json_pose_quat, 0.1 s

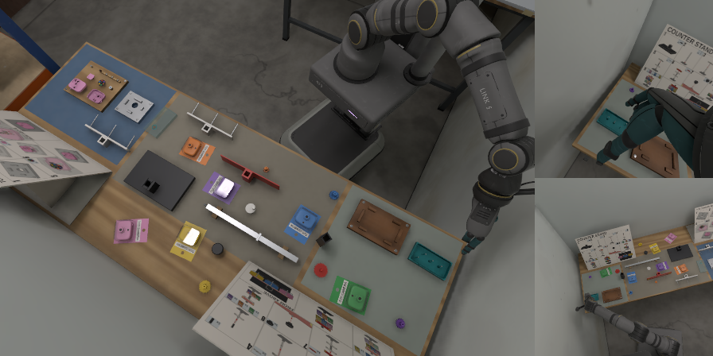R 296 552 955, -20 31 -93, 96 27 -12, 61, tips 13 -11 103, 13 89 104, 5 37 63. Base. Camera 704 330 1640, -19 -26 -95, -76 65 -2
{"arm": {"position": [0.296, 0.552, 0.955], "rotation": [0.175, -0.603, -0.776, -0.061], "gripper": 0.061, "thumb": [0.013, -0.011, 0.103], "index": [0.013, 0.089, 0.104], "middle": [0.005, 0.037, 0.063]}, "base": [0.000, 0.000, 0.000]}

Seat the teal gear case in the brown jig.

{"arm": {"position": [0.356, 0.551, 0.955], "rotation": [0.166, -0.591, -0.780, -0.121], "gripper": 0.060, "thumb": [0.013, -0.010, 0.103]}}
